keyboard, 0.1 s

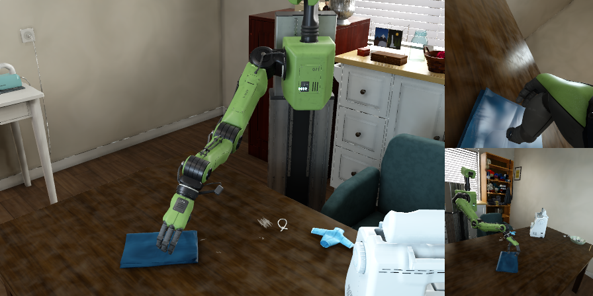R -158 808 1089, -30 95 4, -25 -4 -97, 51, tips 15 14 124, 21 80 125, 4 80 125, -12 80 122. Camera 857, -1 42 91, 100 2 0

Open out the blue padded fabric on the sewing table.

> d2 r1 s2 q2 j2 z2
